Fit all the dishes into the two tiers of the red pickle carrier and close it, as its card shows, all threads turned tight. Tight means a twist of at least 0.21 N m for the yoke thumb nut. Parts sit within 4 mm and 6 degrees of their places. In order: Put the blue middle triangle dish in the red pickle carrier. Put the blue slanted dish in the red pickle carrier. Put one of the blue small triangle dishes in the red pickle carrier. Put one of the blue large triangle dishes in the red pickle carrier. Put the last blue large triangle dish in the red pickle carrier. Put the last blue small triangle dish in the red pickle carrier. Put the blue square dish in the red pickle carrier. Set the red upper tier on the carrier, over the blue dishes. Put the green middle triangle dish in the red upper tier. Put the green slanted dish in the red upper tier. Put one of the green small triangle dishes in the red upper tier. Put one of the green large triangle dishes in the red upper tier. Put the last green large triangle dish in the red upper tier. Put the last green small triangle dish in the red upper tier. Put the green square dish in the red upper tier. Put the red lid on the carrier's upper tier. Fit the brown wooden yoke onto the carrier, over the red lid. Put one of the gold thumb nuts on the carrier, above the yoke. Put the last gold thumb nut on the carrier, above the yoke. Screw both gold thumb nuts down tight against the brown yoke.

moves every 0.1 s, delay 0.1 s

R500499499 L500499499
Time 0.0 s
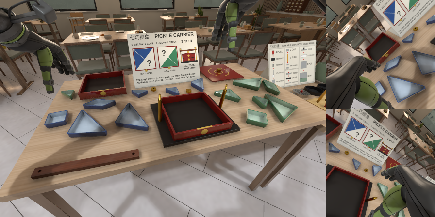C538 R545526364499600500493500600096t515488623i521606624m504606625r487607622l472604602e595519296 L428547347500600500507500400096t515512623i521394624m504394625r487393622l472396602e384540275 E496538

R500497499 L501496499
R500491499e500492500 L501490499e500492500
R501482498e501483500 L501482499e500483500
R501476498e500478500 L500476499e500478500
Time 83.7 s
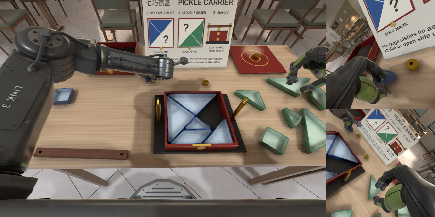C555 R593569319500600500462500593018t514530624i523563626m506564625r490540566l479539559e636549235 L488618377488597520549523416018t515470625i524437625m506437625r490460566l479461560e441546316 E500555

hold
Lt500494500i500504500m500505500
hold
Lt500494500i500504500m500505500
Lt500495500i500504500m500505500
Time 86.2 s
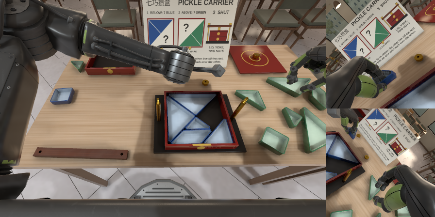C555 R593569320500600500462500593018t514530624i523563626m506564625r490540566l479539559e635549235 L521596352503597523486523404000t515459624i523444625m506446626r490459557l478459552e442530314 E500555

L538499469500523500500e514502501
L538501470500523499500e515504501
L535503472500521499500e517503500
L531505475500519499500
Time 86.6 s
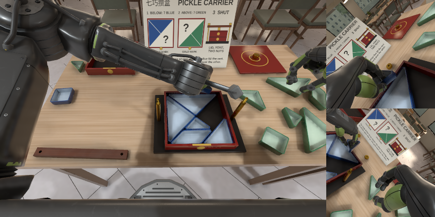C555 R593569320500600500462500593018t514530624i523563626m506564625r490540566l479539559e635549235 L538596339510597521453523415000t515459624i524444625m507446626r490457556l478458551e448531314 E500555

L525507479500516499500
L517509485500512499500m499510495e508516503
L510510491500508500500e503521504
L504506495e500515503
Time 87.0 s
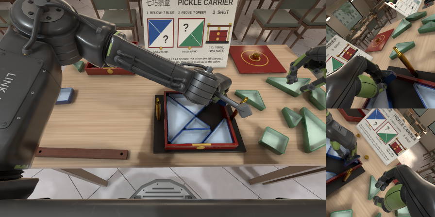C555 R593569320500600500462500593018t514530624i523563626m506564625r490540566l479539559e635549236 L550600330515597518434523428000t515459624i524444625m506446626r490457556l478458551e453534315 E500555

L500501498500501499500
hold
hold
L497500500500504499500
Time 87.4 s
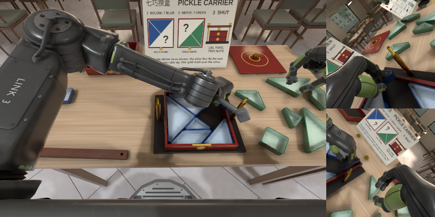C555 R593569320500600500462500593018t514530624i523563626m506564625r490540566l479539559e635549235 L551602329516597517432523431000t515459624i524444625m506446626r490457556l478458551e453539316 E500555

L496503501501509499500
L496507501502509499500
L497510500501506499500
L498513499
